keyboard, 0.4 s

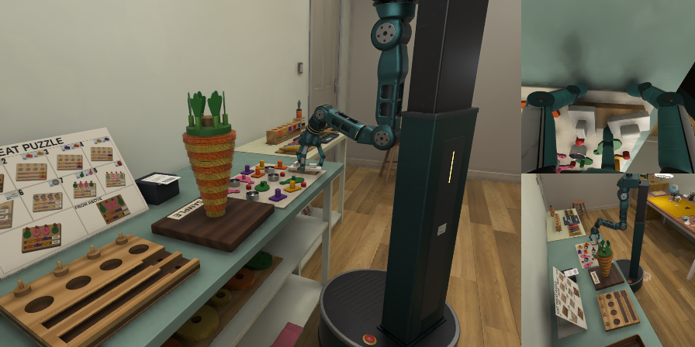R 192 405 1347, -9 99 -13, 56 -6 -82, 84, tips 0 -44 152, 35 20 152, -57 33 151. Base. Camera 1185, -1 30 95, 100 3 0

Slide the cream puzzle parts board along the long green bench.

> d36 s24 x15 thumb 0 -1 -1 middle -1 0 1
